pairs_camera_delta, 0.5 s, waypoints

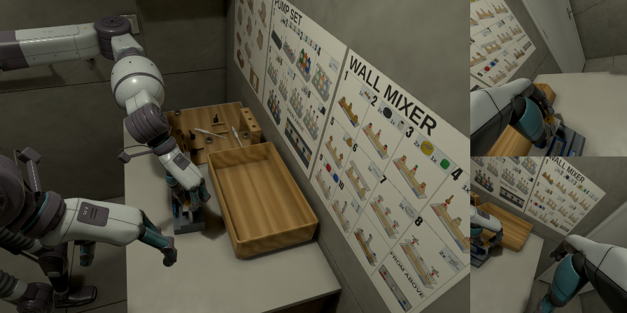R -195 178 534, -2 72 69, 99 -7 10, 119, tips 21 -14 152, 30 130 154, 6 130 154. L -137 128 852, -4 72 69, -89 -34 31, 18, tips 22 -40 153, 33 -78 154, 8 -79 154. Camera 1711, 2 -72 -69

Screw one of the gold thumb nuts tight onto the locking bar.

R: position x=+0 y=+0 z=+0 thumb thumb_x=+0 thumb_y=+0 thumb_z=+0 index index_x=+0 index_y=+0 index_z=+0 middle middle_x=+0 middle_y=+0 middle_z=+0 | L: position x=+1 y=-1 z=-1 rotation rx=-0.9 ry=-4.7 rz=-4.7 grip=+1 thumb thumb_x=+1 thumb_y=+0 thumb_z=+0 index index_x=+0 index_y=-1 index_z=+0 middle middle_x=+0 middle_y=-1 middle_z=+0
